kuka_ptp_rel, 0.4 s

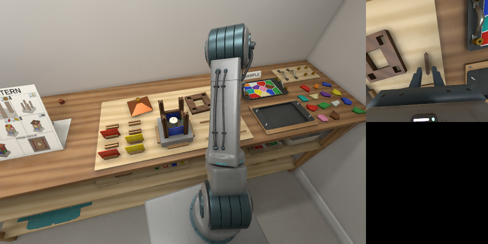R joints 14 43 -24 90 21 52 -36, 546 -290 68, 0 0 -100, -18 -98 0, 26. Torso joints 527. Camera -5 129 682, 60 -18 -78, -29 -96 0

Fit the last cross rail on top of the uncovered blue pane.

PTP_REL {A1 0.83, A2 2.91, A3 1.43, A4 0.66, A5 1.12, A6 -3.64, A7 -0.75}
